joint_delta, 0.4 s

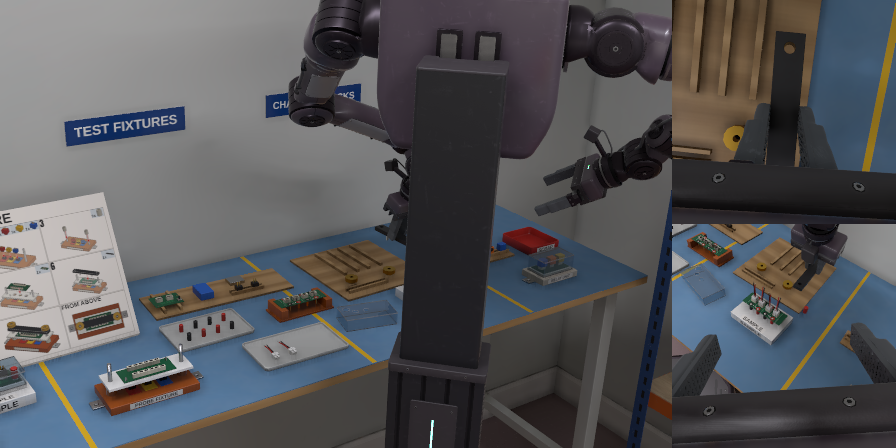R joints 1 83 -43 121 -20 21 -158, 348 -155 280, 21 83 -52, 97 -10 22, 110. L joints 46 25 -78 69 -59 -55 -12, 509 174 88, 25 29 -92, 77 -64 1, 23. Torso joints 930. Base. Camera -1461 -111 922, 90 20 -38, 23 -97 2

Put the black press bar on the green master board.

L405597605678298420765491 B500500500
